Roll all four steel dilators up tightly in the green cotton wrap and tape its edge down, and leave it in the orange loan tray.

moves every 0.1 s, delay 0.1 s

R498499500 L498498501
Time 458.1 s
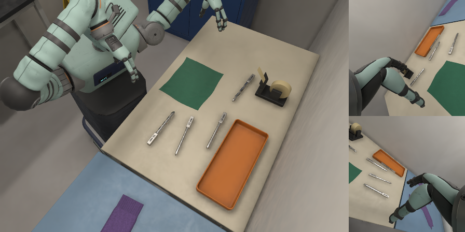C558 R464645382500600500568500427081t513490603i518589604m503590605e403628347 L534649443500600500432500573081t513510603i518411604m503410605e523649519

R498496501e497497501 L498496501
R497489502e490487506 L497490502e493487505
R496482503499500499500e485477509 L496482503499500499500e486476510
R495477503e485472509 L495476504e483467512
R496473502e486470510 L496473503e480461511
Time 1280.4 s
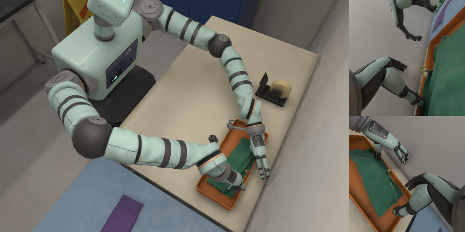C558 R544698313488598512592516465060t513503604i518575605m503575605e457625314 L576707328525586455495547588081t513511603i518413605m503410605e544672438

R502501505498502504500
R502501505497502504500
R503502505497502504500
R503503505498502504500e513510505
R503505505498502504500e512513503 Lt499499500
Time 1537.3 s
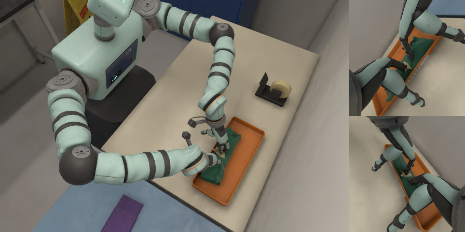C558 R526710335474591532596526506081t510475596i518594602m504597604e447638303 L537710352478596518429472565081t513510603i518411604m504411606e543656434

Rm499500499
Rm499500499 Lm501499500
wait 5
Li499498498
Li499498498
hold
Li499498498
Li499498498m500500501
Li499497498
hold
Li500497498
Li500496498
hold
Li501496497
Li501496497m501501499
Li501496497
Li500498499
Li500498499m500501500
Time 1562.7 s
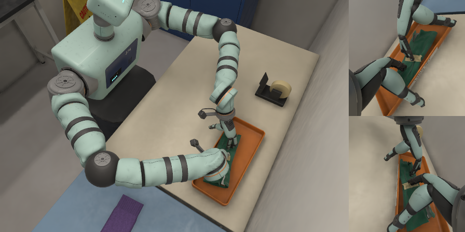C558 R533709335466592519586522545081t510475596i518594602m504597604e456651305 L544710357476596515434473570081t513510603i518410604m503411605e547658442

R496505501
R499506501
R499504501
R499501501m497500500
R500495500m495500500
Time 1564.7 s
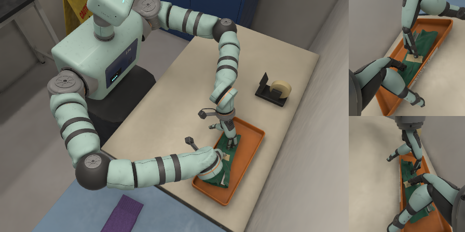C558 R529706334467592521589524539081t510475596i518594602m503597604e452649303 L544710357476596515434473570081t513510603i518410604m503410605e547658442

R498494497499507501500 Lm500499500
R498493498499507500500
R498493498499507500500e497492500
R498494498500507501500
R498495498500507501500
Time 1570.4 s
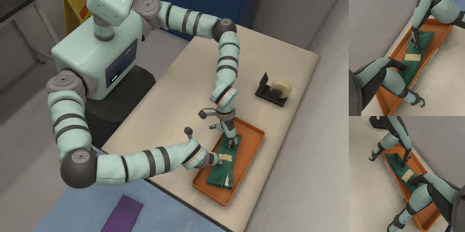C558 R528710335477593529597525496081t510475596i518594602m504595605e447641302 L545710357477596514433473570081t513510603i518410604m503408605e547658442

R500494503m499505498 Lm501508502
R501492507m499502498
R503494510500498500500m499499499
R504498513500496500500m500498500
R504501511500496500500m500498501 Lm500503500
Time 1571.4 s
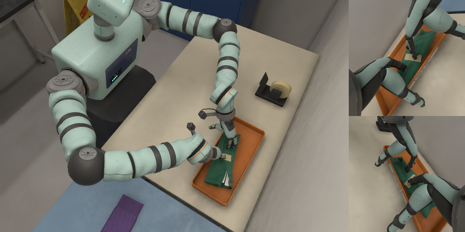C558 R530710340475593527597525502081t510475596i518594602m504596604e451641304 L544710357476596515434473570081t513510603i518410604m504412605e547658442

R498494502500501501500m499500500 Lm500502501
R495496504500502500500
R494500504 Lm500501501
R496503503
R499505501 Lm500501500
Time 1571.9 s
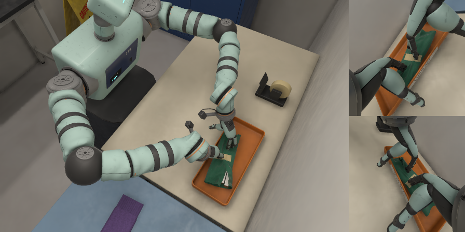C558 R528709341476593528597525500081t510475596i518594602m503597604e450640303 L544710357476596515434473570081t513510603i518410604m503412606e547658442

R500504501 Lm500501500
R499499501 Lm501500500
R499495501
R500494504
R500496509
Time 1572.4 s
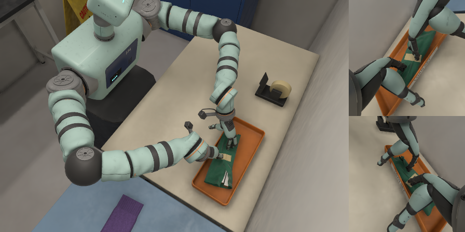C558 R528709341476593528597525500081t510475596i518594602m503597604e450640303 L544710357476596515434473570081t513510603i518410604m504411605e547658442

R500499510 Lm500499500
R500502505
R500503501
R499503501 Lm500499501
R499500501
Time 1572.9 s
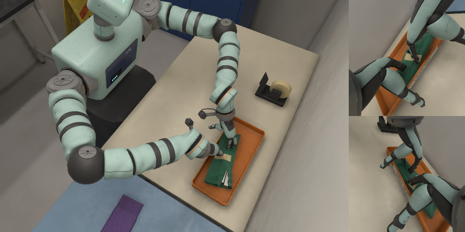C558 R528710344476593528597525500081t510475596i518594602m503597604e451641304 L544710357476596515434473570081t513510603i518410604m504411605e547658442

R499495501
R501493501500500501500 Lm500499500
R505495501
R506499501
R503502501 Lm500498500
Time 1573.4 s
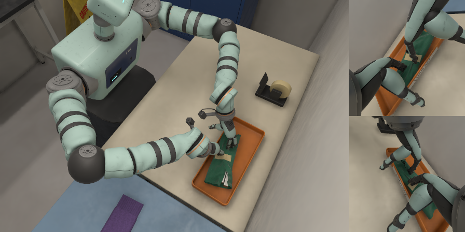C558 R530709344475593528597526500081t510475596i518594602m503597604e452641305 L544710357476596515434473570081t513510603i518410604m503411606e547658442

R500503501
R500503500
R500499500e503499502
R499494501
R503493499500499500500
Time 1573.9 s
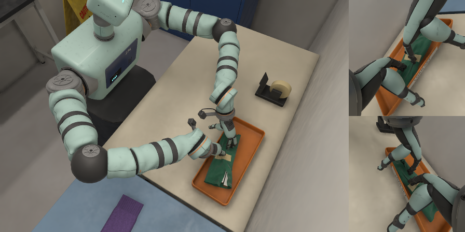C558 R530709344475593528597526500081t510475596i518594602m503597604e453640305 L544710357476596515434473570081t513510603i518410604m503411606e547658442

R510495496501496500500
R511499496502496500500 Lm500498499
R506503499501498500500
R501504500
R499502500
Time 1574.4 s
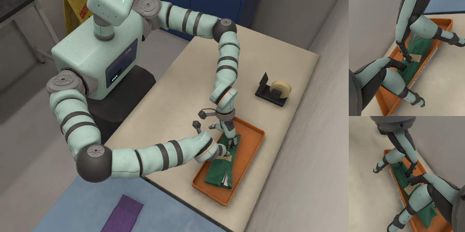C558 R534709342474592528596526505081t510475596i518594602m503597604e455643306 L544710357476596515434473570081t513510603i518410604m503411605e547658442

R499499501
R499494501 Lm500498500
R498493498
R497496491500499500500
R497499490
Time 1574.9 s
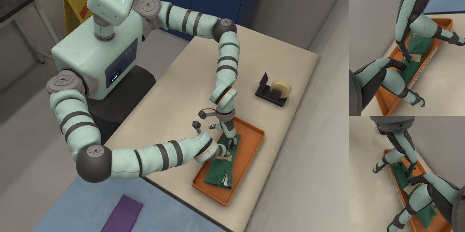C558 R534708342474592528597526505081t510475596i518594602m503597604e455643305 L544710357476596515434473570081t513510603i518410604m503410605e547658442

R497503496 Lm500498501
R498504500
R499503501
R500499501
R500494501
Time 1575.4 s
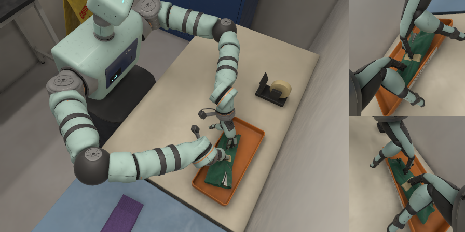C558 R533710339474592528597526506081t510475596i518594602m503597604e453644304 L544710357476596515434473570081t513510603i518410604m503410606e547658442

R504493500501499500500
R511495497501497500500
R512499497501496500500 Lm500498499
R506503499
R501504500 Lm500498499
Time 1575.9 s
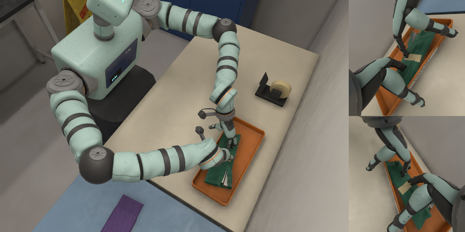C558 R537708338472592529596526510081t510475596i518594602m503597604e456646306 L544710357476596515434473570081t513510603i518410604m504410606e547658442

R499502500
R499500501
R499496501
R499494501
hold
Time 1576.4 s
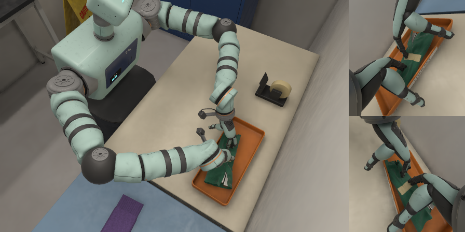C558 R537709338473592528596525510081t510475596i518594602m503597604e457647306 L544710357476596515434473570081t513510603i518410604m504410605e547658442

hold
hold
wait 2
R500498502
R501498506 Lm500499501
R502499511
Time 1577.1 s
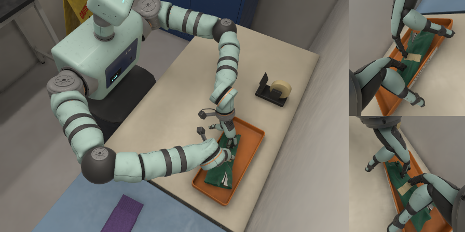C558 R537708338473592528596526510081t510475596i518594602m503597604e457646306 L544710357476596515434473570081t513510603i518410604m504410605e547658442

R502502509
R500504504
R499503501
R499501500
R499498500m500499501
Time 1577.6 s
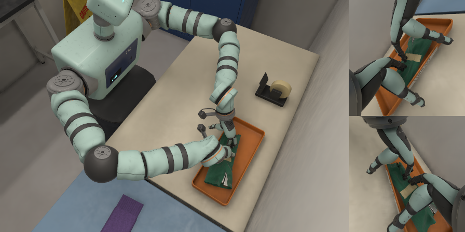C558 R538709341473592528596525510081t510475596i518594602m504597604e458647307 L544710357476596515434473570081t513510603i518410604m503410606e547658442

R501494501
R506494500 Lm500499499
R510497499
R508501499e509503506
R502503501
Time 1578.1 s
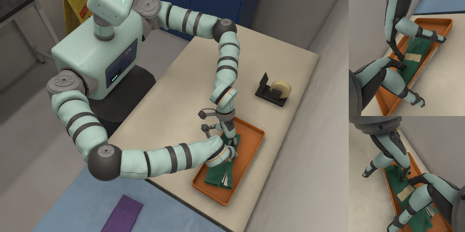C558 R541708340472592529596526510081t510475596i518594602m503596605e460647308 L544710357476596515434473570081t513510603i518410604m504410605e547658442

R499503501
Lm499498500
R499497501
R499493500m500501499
R498494495 Lm500499501
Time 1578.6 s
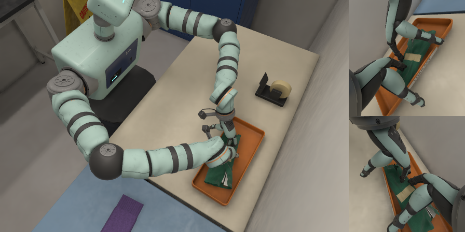C558 R541709340473592528596526510081t510475596i518594602m503596605e461647309 L544710357476596515434473570081t513510603i518410604m503410605e547658442

R497497491
R497501494
R498503499
R500503501
R500501501
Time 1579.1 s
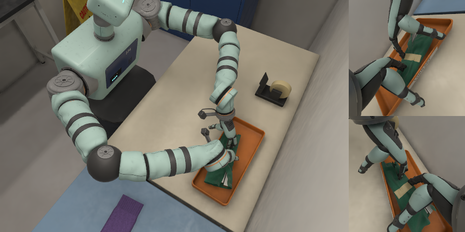C558 R541709337473592529596526510081t510475596i518594602m504597604e459647308 L544710357476596515434473570081t513510603i518410604m503410606e547658442

R499496501
R499492500
R498488498
R496486494
R495487488
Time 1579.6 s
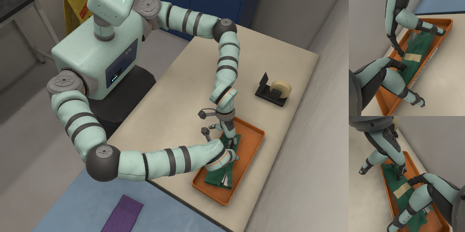C558 R540706336473592528596525510081t510475596i518594602m504597604e458646307 L544710357476596515434473570081t513510603i518410604m503410606e547658442

R495488484 Lm500499499
R496492489
hold
hold
hold
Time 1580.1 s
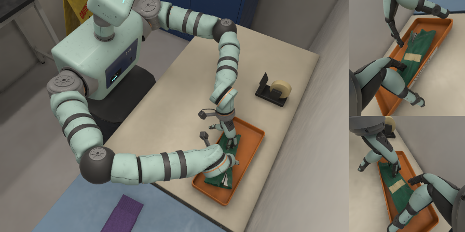C558 R539703331473592529596526510081t510475596i518594602m504597604e456645306 L544710357476596515434473570081t513510603i518410604m503410605e547658442

hold
hold
Lm500499501
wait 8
Lm499499500
hold
hold
hold
hold
hold
hold
Lm500499499
hold
hold
hold
hold
hold
Lm500499501
hold
hold
hold
hold
hold
Lm501499500
hold
hold
Lm500499500
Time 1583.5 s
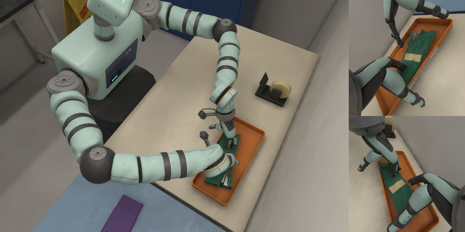C558 R539703331473592528596526510081t510475596i518594602m504597604e456645306 L544710357476596515434473570081t513510603i518410604m503410605e547658442

hold
hold
hold
hold
hold
hold
hold
hold
hold
hold
Lm499499500
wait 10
Lm500499499
hold
hold
hold
hold
Lm500499501
hold
hold
hold
R502499499499503500500
R503499496498506500500
R504498496497507500500
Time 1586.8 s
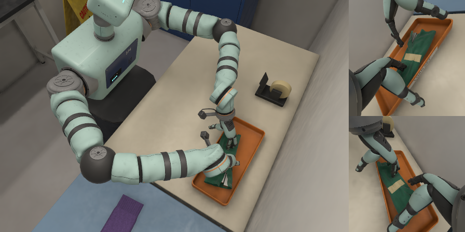C558 R540703330474592528596526506081t510475596i518594602m504597604e456645306 L544710357476596515434473570081t513510603i518410604m503410605e547658442

R504498496497507500500
R504498496498507500500
R504499496498507500500
R503499496497507500500e506494505
R503499495497507500500
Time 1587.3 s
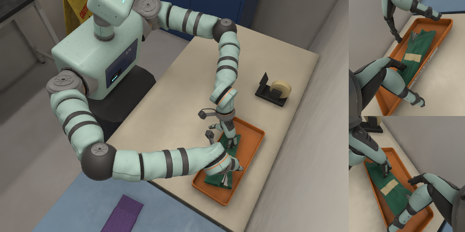C558 R542703327477593527596526491081t510475596i518594602m504597604e458642308 L544710357476596515434473570081t513510603i518410604m503410605e547658442

R503502496498507500500
R503507497498505500500
R501510499499503500500
R499513500
R498514501
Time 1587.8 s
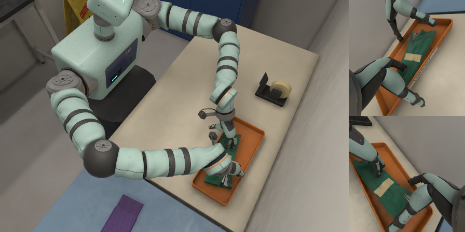C558 R544707326479594527595526483081t510475596i518594602m504597604e459642308 L544710357476596515434473570081t513510603i518410604m503410605e547658442

R497512501
R495507502
R493502503 Lm500499500
R491499504
R491498504
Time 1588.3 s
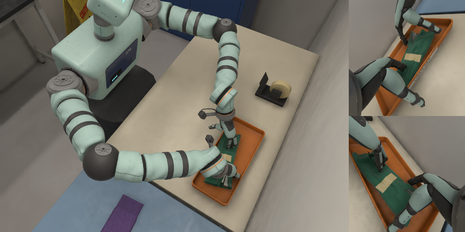C558 R541712326479594527595526483081t510475596i518594602m504597604e457644307 L544710357476596515434473570081t513510603i518410604m503410605e547658442

R492498503
R492498503
R492498504
R493497503
R494496503
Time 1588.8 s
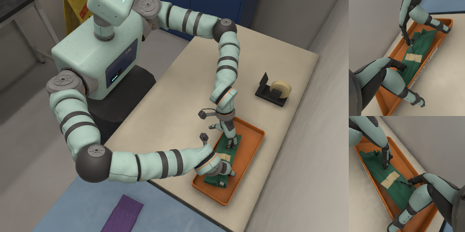C558 R538712328479594527595526483081t510475596i518595602m504598604e455642306 L544710357476596515434473570081t513510603i518410604m504410605e547658442

R494495503m500499501
R494495503
R495495502 Lm500499500
R495495502
R494495503
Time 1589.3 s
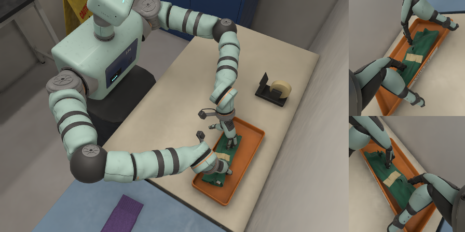C558 R535710328479594527595526483081t510475596i518594602m503599604e452641305 L544710357476596515434473570081t513510603i518410604m504411605e547658442

R493496504
R493497504
R493498503
R492498503
R492498503
